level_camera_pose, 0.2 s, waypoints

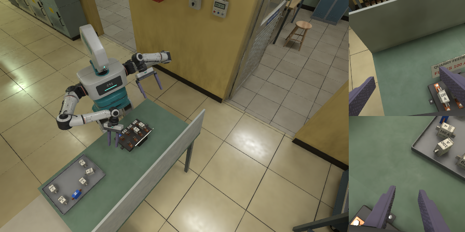R -433 1242 681, -12 83 -54, -98 0 21, 46. L -137 985 972, 39 79 -47, -77 0 -64, 128. Base. Camera 1358, 1 79 61, 100 -2 0
R392811420488583446402500521046 L466746493539579453423500436128 B500500500

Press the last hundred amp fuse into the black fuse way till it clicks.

R387811414479583448407499537046
